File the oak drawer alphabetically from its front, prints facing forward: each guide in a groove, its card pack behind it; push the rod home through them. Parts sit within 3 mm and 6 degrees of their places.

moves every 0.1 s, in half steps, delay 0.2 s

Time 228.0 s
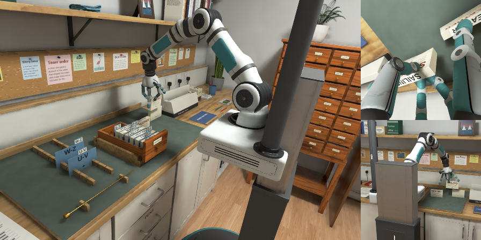C523 R470606571511598519408503540015t500483645i594469643m507513644r493513645l404469642e528494499

R535534402500504500500t500527480i506498496m494478487r507477485
R530560424498504501500
R520576448
R511568474
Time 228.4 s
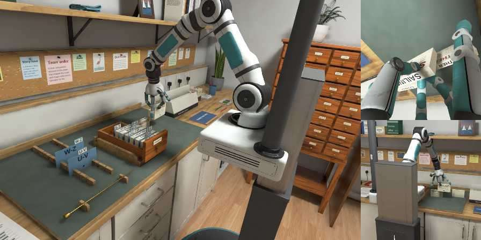C523 R478611548511597520410502543015t500483645i594469644m508513644r493513645l404469642e533484488

R505546490500500500500m495478487r506477485
R504520499
hold
hold
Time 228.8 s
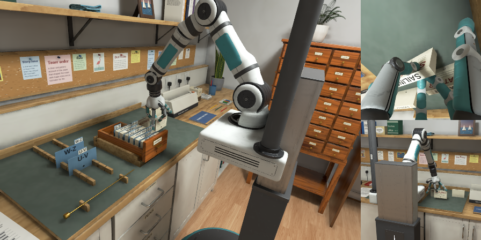C523 R480626540511598519410502544015t500483645i597468642m508513645r492513645l404469642e528488489

hold
R502510501501500498500m496478487r505477485
R502520501503500495500t500522486i502499499m493486491r507484490
R501522502t500508496i501500500m499494497r501494497
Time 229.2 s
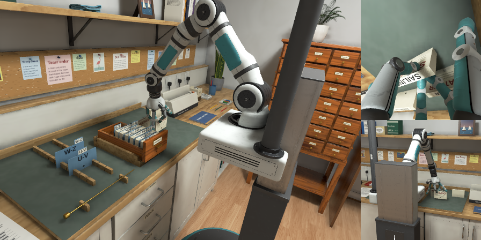C523 R480626540511598519410502544015t500483645i597468642m508513645r492513645l404469642e528488489

R501516502t500499500m501500500r499500500
R502508499i499500501m501500500
Rm501500500r499500500
Rt500500499m501500500r499501500
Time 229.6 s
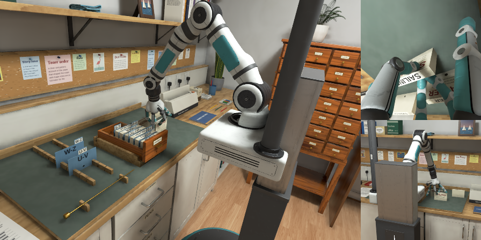C523 R480630541513597520410503544017t500482646i597468642m508514645r492514645l404469642e525491491

Rt500498500i502500499m503503500r498503500l499500499
R502498501t500494500i507498496m506506500r495506500l494498496
R502494501t500492501i511497492m507507501r494506501l490497493
R502480499t500495501m505504502l490497492
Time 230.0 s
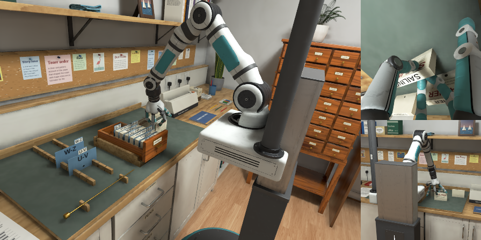C523 R480631541513597520410503544022t500480646i597468642m509516645r490516645l404469642e525491491

R505466503498502501500t500500501i505498496m502501502r498501501l492497494
R513464523482502503500i504499496l492497493
R521470542469502507500i504499496
R521480542467502510500i506498495
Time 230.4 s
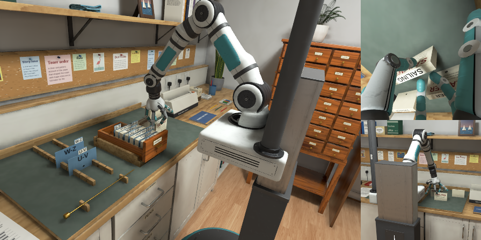C523 R481626541513598518410504544035t500474647i606465635m515521647r485521646l393465634e527489490

R515486529475500507500l498500498
R508492514487500504500i503499497
Rl499500499
hold
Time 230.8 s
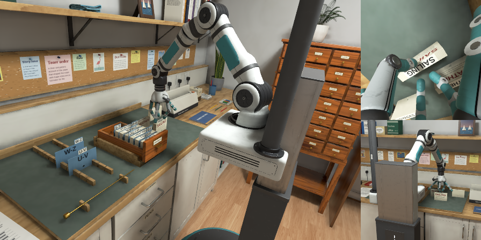C523 R484622549508600497410508544034t500475647i612464630m515520647r485520647l388464630e532490497

hold
R502514499
R502528499500498500500t500502500m498498500r501499500
R502534499t500506500m496495500r503496500
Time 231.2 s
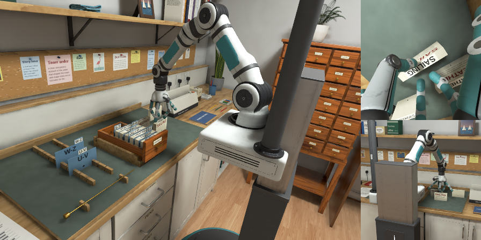C523 R484622549507600496410508544034t500475647i612463629m515520647r485520647l387463629e532490498

R500528500t500509500m494492500r505493500
R502516499t500506500m496495499r506491500
Rt500506500m496494499r503495500
Rt500507497m497494497r503496498
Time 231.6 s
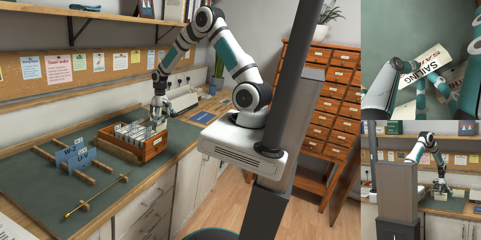C523 R484629549508600496410509543022t500482647i612463629m511516648r489516647l387463629e530493500

Rt500518489i497501503m491487491r508489491l505501504
Rt500526482i495502505m487481485r512482485l506502505
Rt500522485i494502505m489483488r509484488l506502505
Ri494502505m491482489l506502505
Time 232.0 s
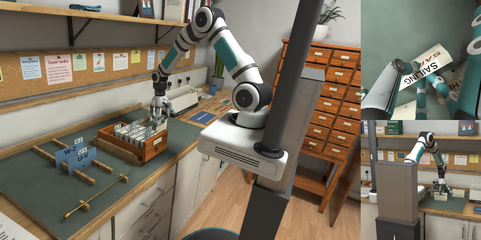C523 R484629549508600496410509543017t500484647i611464630m508514647r492514646l389464631e530494501

R502494499t500523484i494502505m491480487r508482488l506502505
R504474499t500525483i494502505r508481488l506502504
R507446496t500525482i494502504m491479486r509481487l506502504
R505416488i494502504m491478486r508480487l506502504
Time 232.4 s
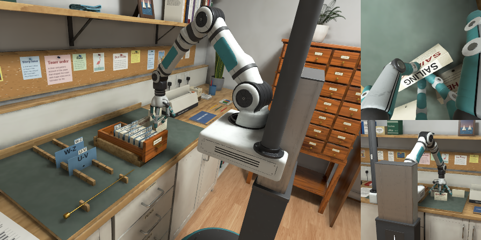C523 R484629549508600496410509543016t500484646i604466636m507514646r492514646l396466637e530494501

R496400478i493502504l507502504
R461410466500498500500t500526482i493502504m491478485l507502504
R424430456498496501500m491477485r508479486l507502504
R404444452t500526481i495502503l506502503
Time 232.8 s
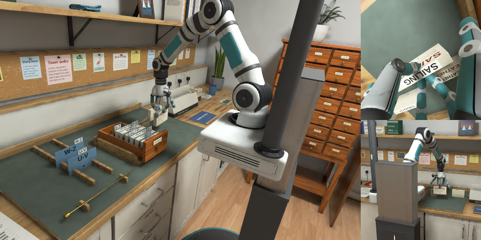C523 R483611545507600496410508543015t500484646i597469641m507514646r492514645l404469641e536485493

R402450450499498502500
R404458445499504502500
R403468441496510501500m492476485
R402486438496516499500
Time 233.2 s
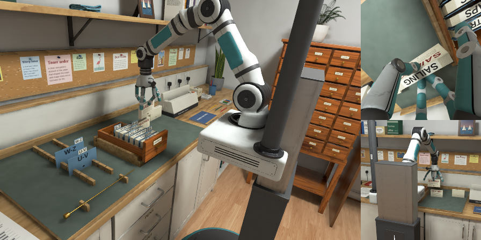C523 R462599534507600496409508541015t500484646i591471645m507514646r492514645l411471645e531484487

R405502434495518497500t500527481r508478486
R423520425492510494500
R445534420485502492500m493476484r507478486
R474530433482498489500
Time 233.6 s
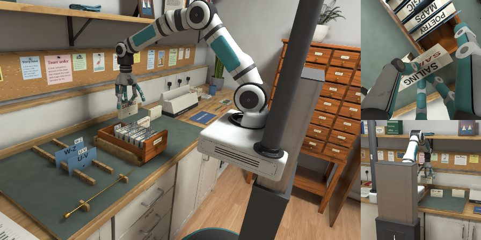C523 R441597520508599492415511551015t500484646i591471645m507514646r492513645l411471645e520491484

R496518451482498489500
R505506474489500493500
hold
R502496501498500501500m494476485r506478486
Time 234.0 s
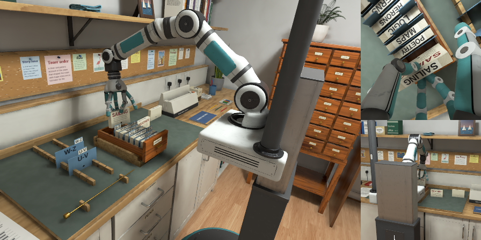C523 R436603506517597481416524548015t500484646i591471645m507513646r492513645l411471645e511499482

R502496501
R504498501
R508504498498500499500t500528480r505478487
R511510497493500498500
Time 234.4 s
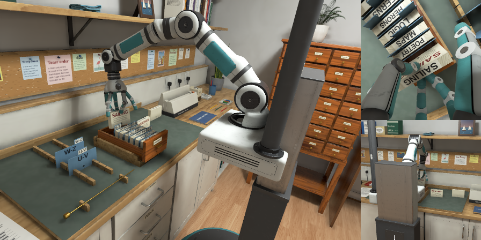C523 R436603505517596480416525548015t500484646i591471645m508513646r492513645l411471645e511500482

R510514497
R506514500m495475485r504478487
R504512499
R504512501
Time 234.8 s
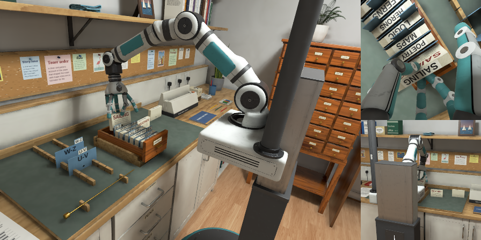C523 R437606505518596477416527547015t500484646i591471645m508513646r492513645l411471645e510501483

R506512505
R507512508m496475485
R504512505502500499500
R502516499504500499500
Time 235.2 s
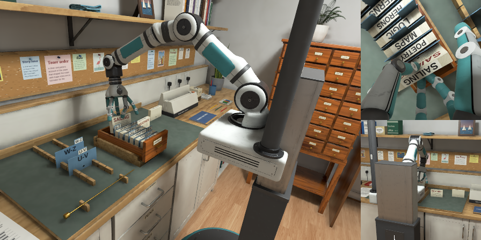C523 R437609505518596477416528547015t500484646i591471645m508513646r492513645l411471645e509502484

R498526492509500495500
R497536490512500492500m497475486r503478488
R498538492509500495500
R501530496504500499500
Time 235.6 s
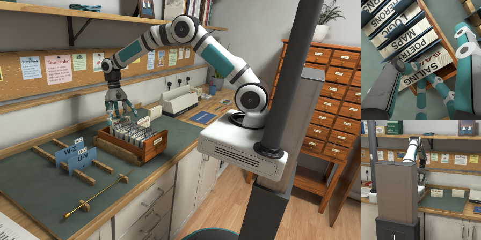C523 R437615505521596481417528549015t500484646i591471645m508513646r492513645l411471645e507504483

R502514501
R502502501r502478488
hold
hold
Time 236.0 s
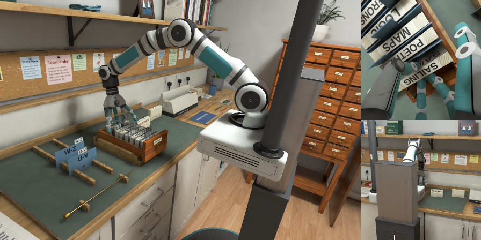C523 R437620504522596484418527549015t500484646i591471645m508513646r492513645l411471645e505508482

R502500499t500515491m496488494r503490495
R502502501t500501500m500499500r501500500
Rt500499500m501500500r499500500
Rm501500500r499500500
Rt500500499m501500500r499500500
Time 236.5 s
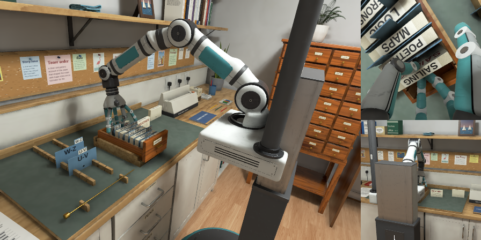C523 R436621504522596484417527549017t500483647i591471645m508514646r492514646l411471645e504508482

R504498499t500500499m501501500r498501500
R504486499t500496499i501500499m504504499r496504499l498500499
R502474501t500495499i511496493m506506499r494505500l488496494
R502464501t500496500i516495490m505504500r496504501l484495491
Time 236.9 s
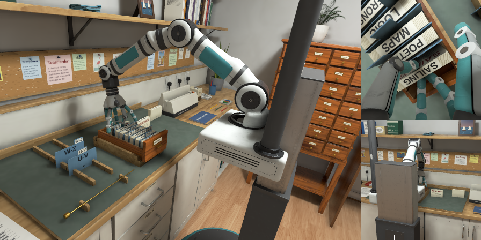C523 R437621504522596484418528549021t500480647i591471645m509515647r491515646l411471645e504508482

R501458498t500499500i515495490r498502501l485495490
R493448477503500503500i512496491m500500501l490497492
R483446451506500507500i508497493l491497493
R474468420508500512500
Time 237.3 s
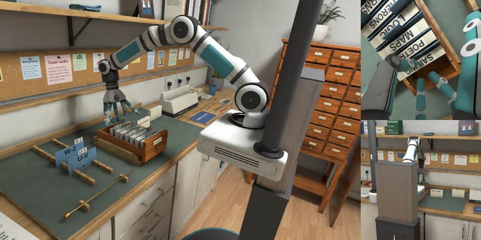C523 R436613503522596484417527550031t500476646i605466636m514519646r487519646l395466636e506505481

R466496400509500516500i503499497m499498500r500499501l495498496
R462510393511500517500t500504501m497496500r502496501
R462512393511500517500m497495499r502496500
R462510393512500519500t500504500m497495499r504495499
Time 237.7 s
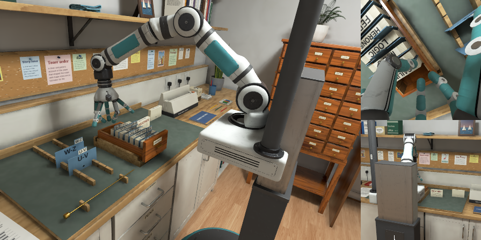C523 R429608485513599491415515551030t500477646i612464630m513518647r486519647l387463629e509498472

R462510393512500519500t500506500m497496500r504495500
R464512394510500518500t500508496i499500501m496495497r504494497l501500500
R466514402509500516500t500501500i501500500m499500500r500499500l500500499
R477520430506500513500t500501499m500499499r501499499
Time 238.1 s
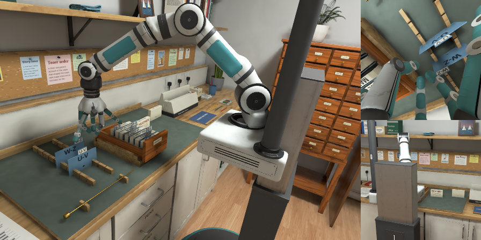C523 R420611461499600501414499552017t500483647i613463629m510513647r490513647l388463630e508496459

R486524460504500507500t500508496i497501502m496494497r505494496l499500499
R495514485501500504500t500499501i499500500m501501501r500500501l496499496
Rt500501500m499500500r501499500l496499496
Rt500505497i501500499m496496497r504496497l499500499
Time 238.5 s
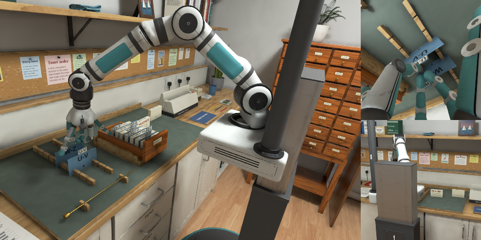C523 R414616447492600505415490552007t500489643i610464632m507509644r493509644l392465633e506499451

Rt500498501i502499498m501501501r499502501l498499498
R502502501t500497503i505498496m501502502r499501502l495498496
R502514501t500498504m499500503r501500503
R502526501t500502501m498498501r502498501
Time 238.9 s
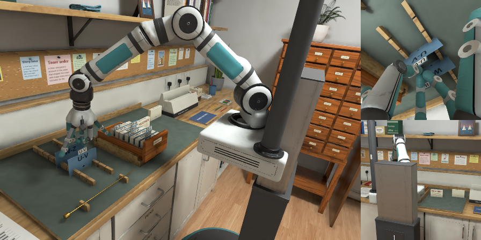C523 R414616447491599505415490551007t500489644i607465634m508509645r493509645l393465634e506499450

R502530501t500505500m497496500r503496500
R502528501t500505500i501500499m496495500r504494501l499500499
R504516501t500505500m496495501r505494502
Rm495494501
